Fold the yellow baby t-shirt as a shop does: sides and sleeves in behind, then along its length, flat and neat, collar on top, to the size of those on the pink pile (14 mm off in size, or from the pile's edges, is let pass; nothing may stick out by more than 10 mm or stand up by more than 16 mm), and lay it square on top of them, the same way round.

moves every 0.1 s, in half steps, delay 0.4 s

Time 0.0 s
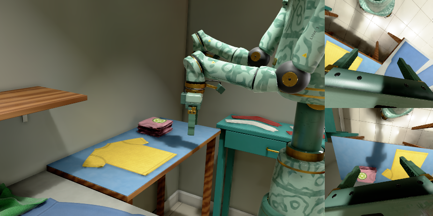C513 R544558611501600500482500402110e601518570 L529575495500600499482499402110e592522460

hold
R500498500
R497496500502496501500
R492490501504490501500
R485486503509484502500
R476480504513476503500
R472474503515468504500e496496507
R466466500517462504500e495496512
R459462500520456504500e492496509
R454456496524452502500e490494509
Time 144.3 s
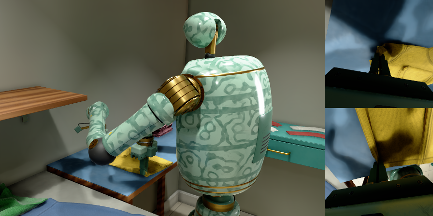C513 R487633524500600500557500582003e505568594 L436633550500600500521500598004e455592482

R508492506 L516478518500518500500
R506492508 L516478518501518498500
R506492508 L516480518500518500500
R508492506501502498500 L513478519500518500500
R509492508 L515478520500518500500
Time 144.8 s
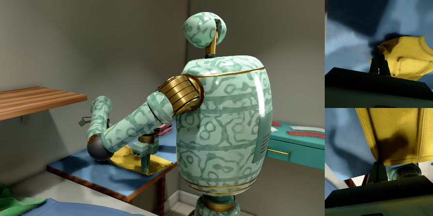C513 R488631526499600500558501581003e505567596 L439627554500600500533500594004e453589485

R509494508 L516480518500518500500
R506494508500502500500 L516486518500518500500
R506496508 L514492517500518500500
R508498506500502500500 L514494517500518500500e500492513
R508498506500502500500 L514496517500518500500e498490512
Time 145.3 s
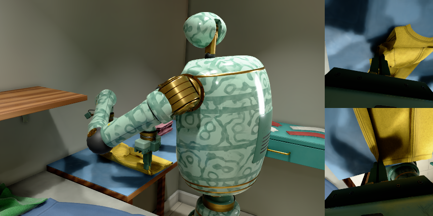C513 R490629528500600500559500581003e504565598 L443622559500600500549500587004e451586490

R508500506 L516502516501518498500
R506504508500502500500 L514510514500518500500
R506506508e508512509 L511512515502516501500
R508506506 L511512515502516501500
R508504506 L514512514500516500500
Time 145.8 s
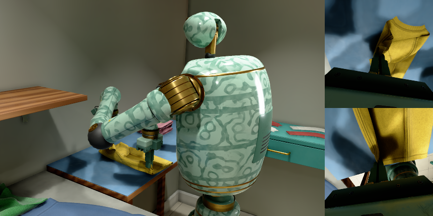C513 R492628530500600500560500580003e505564601 L446620564500600500563500577004e451583495

R508504506500502500500 L514514514500516500500
R508506506 L513514516500518500500
R508506506 L513512513500516500500
R506504505 L511510512502514501500
R506504505500502500500 L511510512502512501500
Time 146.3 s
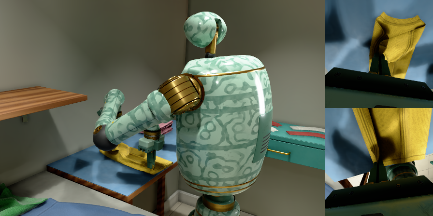C513 R493629532500600500561500579003e506566603 L450623568500600500575500566004e455586499

R505504504 L509510510500512500500
R505504504 L511510509500512500500
R505504504 L511510509500510500500
R505504504500502500500 L509510510500510500500
R505504504 L509508510500512500500
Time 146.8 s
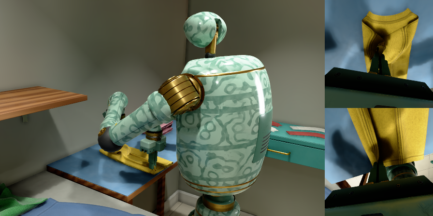C513 R495631534500600500562500578003e507567605 L453627572500600500584500555004e458589502

R505504504 L508508509500512500500
L506504505
hold
hold
hold
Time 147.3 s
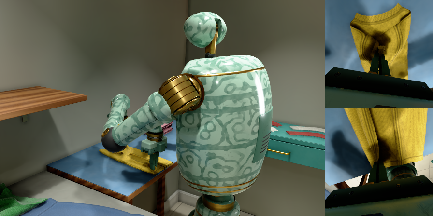C513 R496632535500600500563500578003e508568606 L455630575500600500589500545004e461590505

R500500500 L503500503
L505502504
R501502498 L506502505
R501502498500500500510 L507502504500500500505
R502500501500500500507 L507500504
R505498504500500500513 L507498504500500500508
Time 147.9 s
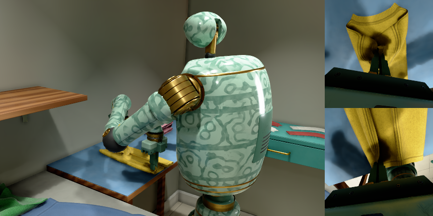C513 R496633535500600500563500578003e508568606 L456631576500600500590500544004e462590506

R506498505 L507498504
R506498508500500500528 L509498502500500500514
R508498509 L510498503
R509498510500502500514 L513498506500500500514
R511496512 L515498507
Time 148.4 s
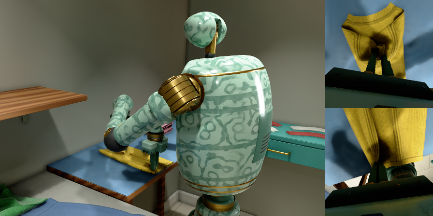C513 R497633536500600500563500578003e509568607 L458631577500600500590500544016e462590507

R511496512 L513496506e508506506
R506490508 L509496502
R502484501 L503496500
R501480498
R501482498 L501496498
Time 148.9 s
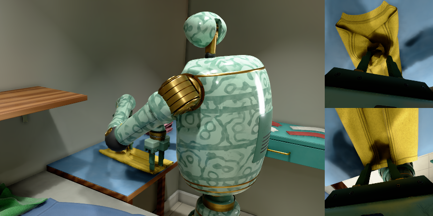C513 R499632538500600500563500577045e510567610 L460631578500600500590500544044e463590508

R500488500
hold
L500500500
hold
hold
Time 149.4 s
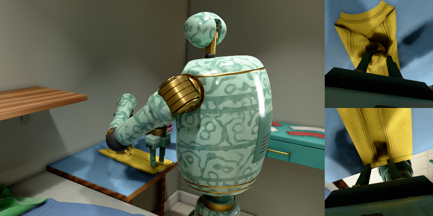C513 R499628539500600500563500577045e509564611 L462630579500600500590500544044e464591509

L500490500
L501482498
L501480498
L501482498
L500488487500498500500
L499494476500494500500
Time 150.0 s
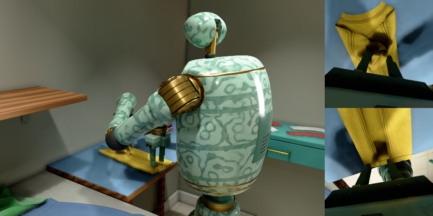C513 R499628539500600500563500577045e509564611 L461628579500600500590500544044e463590509

L499496470500494500500
L499496470500494500500
L500498482
hold
hold
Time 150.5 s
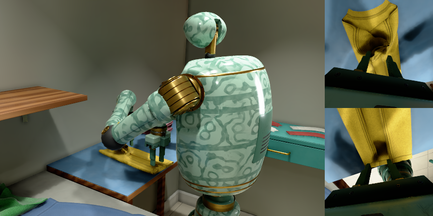C513 R499628539500600500563500577045e509564611 L461625575500600500589500546044e460589507

hold
L497502503500512500500
L494506508500522500500
L492508509500526500500
L494508508500526500500
L496510505500516500500e515512504
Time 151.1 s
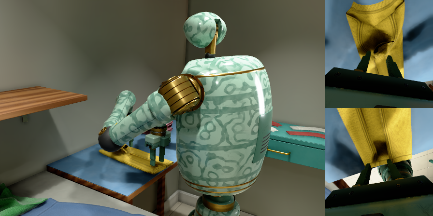C513 R499628539500600500563500577045e509564611 L461625572500600500588500548044e458589503

L499512502500506500500
L501514498500504500500
L501512498
L506506502
L512502505
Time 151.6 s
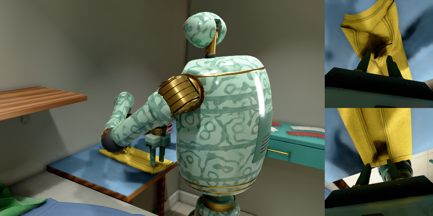C513 R499628539500600500563500577045e509564611 L459627574500600500596500529044e461591505

L513500503
L514498502
L514500502
L513500503
L515500504
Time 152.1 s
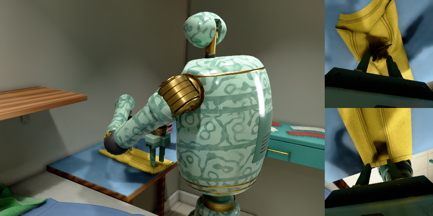C513 R499628539500600500563500577045e509564611 L461630574501600500596500528044e463592505

L513498503
L507498501
hold
hold
L506500502
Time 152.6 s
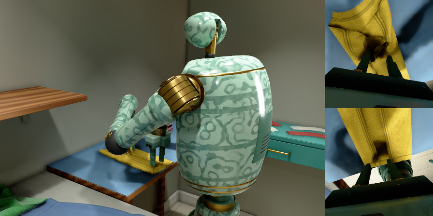C513 R499628539500600500563500577045e509564611 L464630575500600500596500528044e464593506

L510502503
L512502502
L512500502
L512500502
L513502503
L513502503
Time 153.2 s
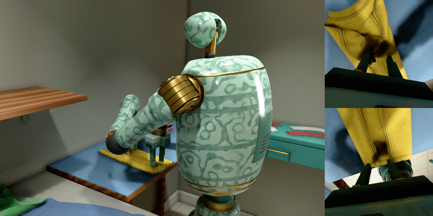C513 R499628539500600500563500577045e509564611 L466630576500600500596500528044e464593507

L512500502
L510500500
L509500502
L509498502
L509498502
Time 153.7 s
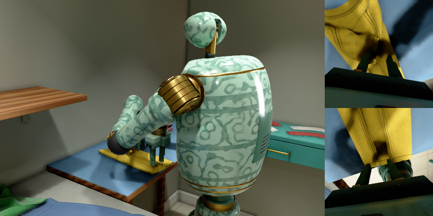C513 R499628539500600500563500577045e509564611 L469631577500600500596500528044e465593507

L507490501
L503482500
L500480500
L497478500500498500500
L487472500500488500500
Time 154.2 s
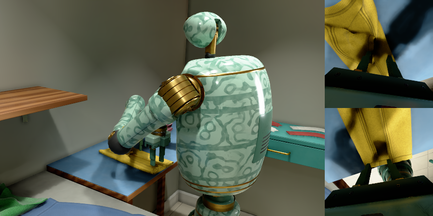C513 R499628539500600500563500577045e509564611 L472631577500600500596500528044e466593508

L473468498500476500496
L466466498500472500500
L466468498500472500500
L480480499500482500500
hold
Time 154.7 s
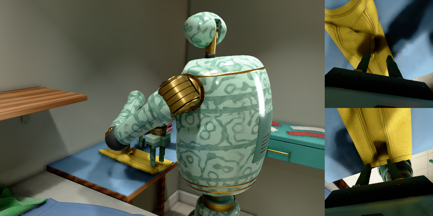C513 R499628539500600500563500577045e509564611 L471625578500600500595500531044e462589509

hold
hold
hold
B496498500
B486493500
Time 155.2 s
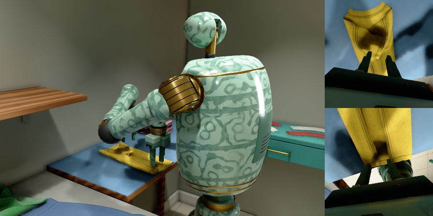C513 R499628539500600500563500577045e509564611 L464619577500600500587500549040e457583508

B475488500
L507496498 B470485500
B475487500
B487493500
hold
hold
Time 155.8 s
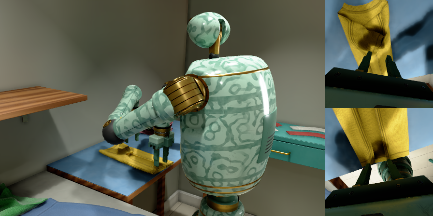C513 R505628539500600500563500577045e515564610 L470619577501600500587499549040e464583508

hold
hold
hold
hold
hold
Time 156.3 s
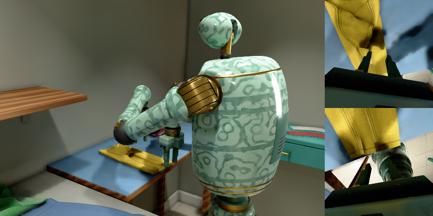C513 R513628538500600500563500577045e523564610 L478619576500600500587500549040e471583507

hold
R492494516500512500500 L489498494500484500500
R482488534500524500497 L476496488500470500500
R480486540500526500500 L471496489500466500500
R480488540500526500500 L472496487500464500500
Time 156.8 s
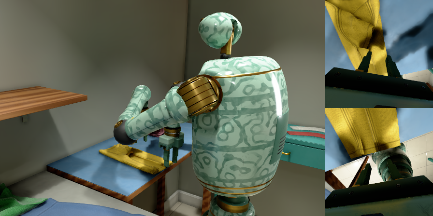C513 R513628538500600500563500577045e523564610 L478619576500600500587500549040e471583507

R480488540500526500500 L472496487500464500500
R478486539500528500500 L472496487500466500500
R478486539500528500500 L472496487500466500500
R480486540500526500500 L472494487500464500500e490494487
R480486540502526501500 L472496487499464502500
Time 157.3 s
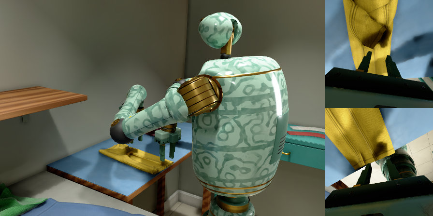C513 R509625547500600500577500564042e525560617 L472618573500600500572500569040e468581504

R479488537502526501497 L473496485499466502500
R479488537500526500500 L472496487500466500500
R480486540500528500500 L472496487500464500500
R480486540500528500500 L473494488500464500500
R478488539500526500500 L473496488500466500497
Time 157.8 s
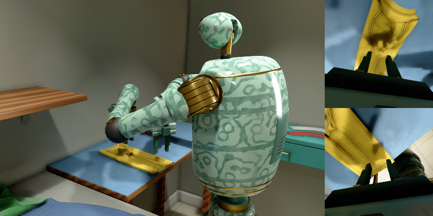C513 R503622558500600500591501542042e529556624 L464618570500600500545500589040e465579500

R467496537501526498500 L473502498500466500500
R455504535501526498500 L477506509500468500500
R452506536500526500500e501510498 L477508515500468500500
R453506534500526503500 L477508515499468502500
R452506536500526503500 L477508515502468501500e507502516
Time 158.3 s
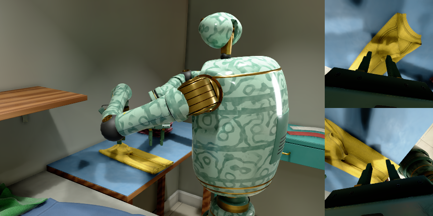C513 R496619569500600500599500517039e533551630 L457617566500600500513500599037e461576496

R451506534500526500497 L477508515502468501500e507504516
R451506534500526500500 L477508512500466500500e506498518
R452506536502526501500 L477508515500466500500
R453504534502526501500 L477508515500468500500
R452506533500526503500 L479508513500468500500
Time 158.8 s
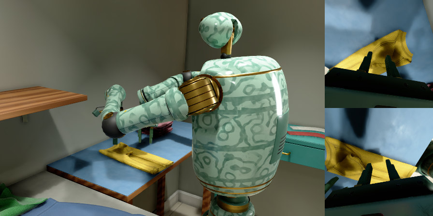C513 R483620579500600500600500491039e533553630 L450619570500600500481500598037e463575500

R451506534499526502500 L476506514500468503500
R452506536500524500500 L477506515500468503500
R452504536502524501500 L477508515502468501500
R451504534502526501500 L477508512500468500497
R451506534502526501500 L479508513500468500500
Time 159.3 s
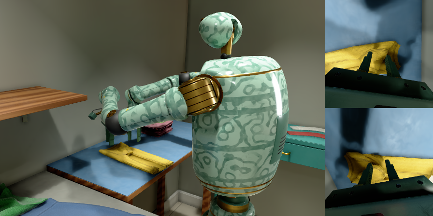C513 R471622587501600500595500469036e530554625 L443621573501600499454501589037e464573506

R455506533502524501500 L480506515502470501500
R473502520500514503500 L486504507502480501500
L496500502
R500498500502500501500
hold
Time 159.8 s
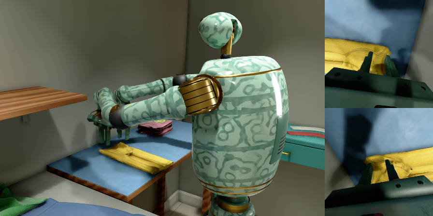C513 R455624598501600500583499444036e524556616 L436624577501600499426501568034e466570513

hold
hold
R500504500 L501504498
R500508500498500499500 L501508498498500499500
R501510498 L503510500
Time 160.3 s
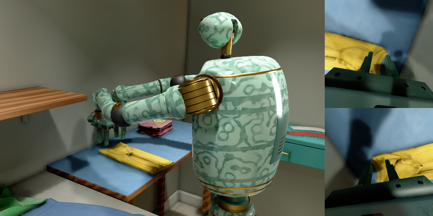C513 R452625600500600500579500439036e522556612 L434625579500600500421500561034e467569514

R501510498 L502510501498500499500
R501510498 L503510500
R500510497500500497500 L503508500
R500510497 L501510498498500499500
R501510498 L500510500
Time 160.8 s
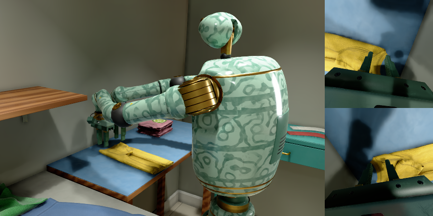C513 R452626601501600500579499439036e522557611 L434626578501600499421501561034e468569515

R502510501498500499500 L502510501500500497500
R500510500 L503510500
R500510497 L501510498
R501510498 L501510498498500499500
R503510500498500499500 L503508500
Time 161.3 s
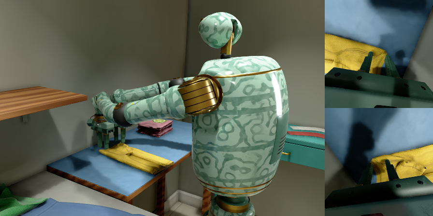C513 R452630600502600499579498439036e521559609 L434630578502600498421503561034e469569517

L500504500
hold
R500498500
hold
hold
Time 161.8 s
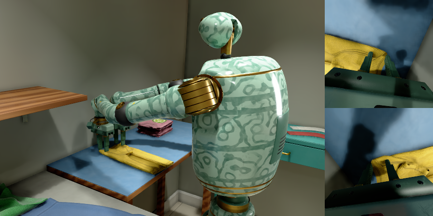C513 R452633600503600498579496439036e520561606 L435633578504600498421504561034e470569519

hold
R500500500 L503500500
R500502500 L503502500
R501504498 L501504498
R501504498 L500506500
R501504498 L500506500
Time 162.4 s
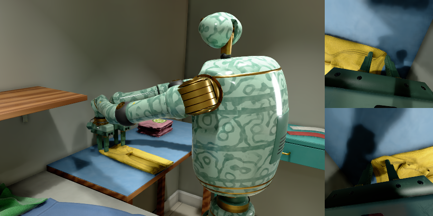C513 R452633600504600498579496439036e520561605 L434633578504600498421504561034e470569519

R501504498 L501504498
R500504500500500500497 L501504498
R500506500500500500496 L501506498
R501506498 L503506500
R501504498
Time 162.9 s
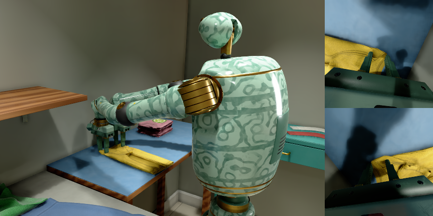C513 R452634600504600498579496439036e520561605 L434634578504600498421504561034e471570520

hold
R500506500 L500506500
R501506498500500500503
R501504498
hold
L501504498
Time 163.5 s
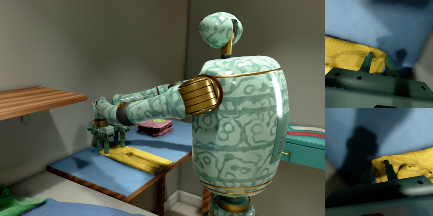C513 R452635600504600498579496439032e520562604 L435635578503600498421504561034e471570520

hold
hold
hold
hold
hold
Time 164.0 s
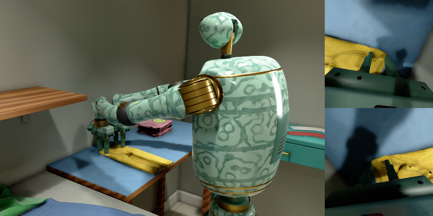C513 R452635600504600498579496439034e520562603 L435635578503600498421504561034e471570520

hold
R500506500500500500495 L501506498500500500496
R503506500 L504506498
R504506498500500500494 L504506498500500500496
R504506498 L504506495
R505506497502502501497 L504506495500500500495
R505504497 L504506495
R504506498500500500495 L504506495500500500496
R505506497 L504504495
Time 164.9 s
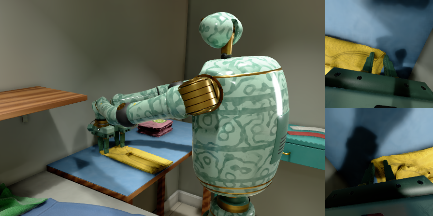C513 R452635600504600497579495439025e520562604 L435635578503600498421504561026e471570519

R505506497500500500496 L504506495500500497496
R505506497 L505506497
R505506497500500500496 L505504497500500500496
R505504497 L504506495
R505506497500500500496 L504506495500500500497
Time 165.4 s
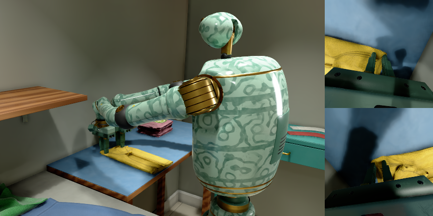C513 R453635599503600498579496439017e521562607 L436635577503600498421504561017e470572517

R505506497 L505506494
hold
R504506498 L503506497
L503506497
R503504500
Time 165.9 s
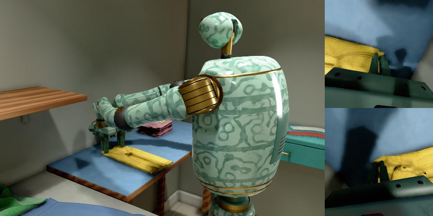C513 R454635598503600498579496439007e522562609 L437635577504600498421504561005e470573515

hold
R503506500
L501504496
hold
hold
R505500497502500501500 L503500497500500503500
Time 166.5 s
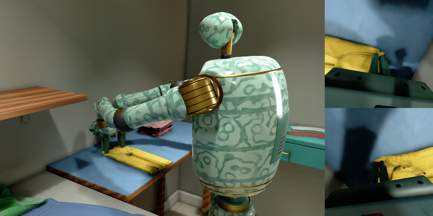C513 R455635598503600498579496439007e522562609 L437635576504600498421504561005e469574514

R509494495505500504500 L507494495502500507500
R509490495505500507500 L509490492504500508500
R511486493505500507500 L510486491505500507500
R515480489503500505500 L513480487505498507500
R518476484503500505495 L517476486505498507500
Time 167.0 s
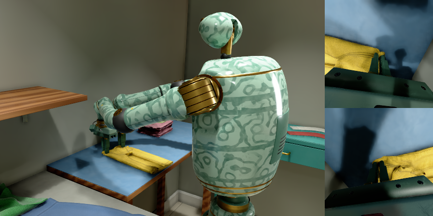C513 R455635597502600499579498439007e523562611 L438635576502600498421503561005e469574513

R521474484505500507500 L521474484505500507500
R524474484505500507500 L522474482505500507500
R524476484505500507500 L522476482504500508500
R521474484504498508500 L521476484504500508500
R521474484502500507500 L520474483503500505500
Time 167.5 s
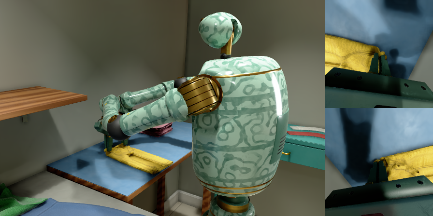C513 R459630594496600503579505439003e526559619 L442630573495600503421494561005e466578504

R522474482503500505500 L520474483503500505500
R521476484505500507500 L521474484505500507500
R520478485505500507500 L521476484505500507500
R513484490 L513486490
hold
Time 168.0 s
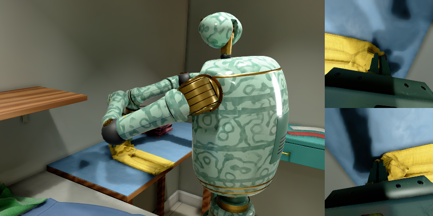C513 R465622590488599507578514439003e530554626 L448622568487599507421486560005e463579495

hold
hold
hold
R507490495503500503500 L508488494500500503500
R513480490503500505500 L512480489502500504500
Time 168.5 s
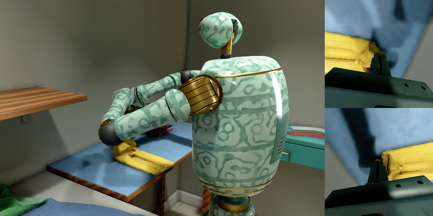C513 R468619588485598510578518440003e531551628 L451619566484598510422481560005e461578490

R517476488 L514478486503500505500
R517478488502500504500 L516478487503500505500
R515478489505500504500 L515478489502500504500
R515478489505500504500 L515476489502500504500
R520478485503500505500 L520476485503500505500
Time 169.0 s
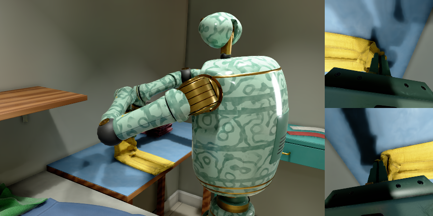C513 R470616586482598511577521440003e532549629 L453616565482598511422479559005e461577489

R524476484504500508500 L522476482504500508500
R522474482505500507500 L524476481504500508500
R522474482505500507500 L524476481505500507500
R524476481505500507500 L521476481505500507500
R524478481505500507500 L522478482505500507500
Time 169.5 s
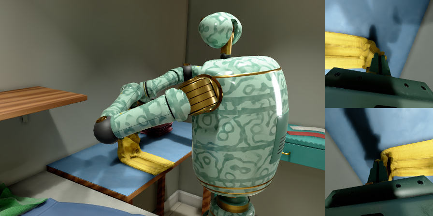C513 R475610583477596514576527441003e532544630 L458610561477596514424473559005e458574486

R524488484 L522486482502500504500e495494493
R523496485502500501500 L521496484e498500496
R520500485 L520500485
R518500484 L520500485
R521508484498500499500 L521510484498500499500
